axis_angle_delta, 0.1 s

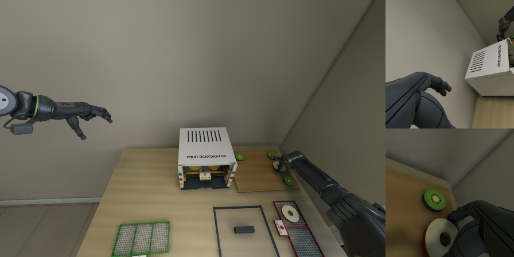R 566 -522 27, 0 0 -100, 76 -65 0, 81, tips 13 -8 104, 20 86 105, 5 88 105, -8 34 55, -18 33 50. L 482 296 422, 14 -15 -98, -68 70 -21, 77, tips 13 6 104, 20 -84 105, 5 -84 105, -8 -33 55, -18 -33 50. Base. Camera 138 -3 717, 74 -3 -67, -4 -100 0

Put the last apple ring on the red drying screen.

right position: 0.0 0.0 -0.2; rotation: -0.81 -0.53 -0.25 0.1; thumb: 0.0 0.1 0.1; index: 0.0 0.1 0.0; middle: 0.0 0.0 0.0; little: 0.0 0.0 0.0
left position: 0.0 0.0 0.0; thumb: 0.0 0.1 0.0; index: 0.0 -0.1 0.0; middle: 0.0 0.0 0.0; ring: 0.0 0.0 -0.1; little: 0.0 0.0 0.0
base: 0.0 0.0 0.0
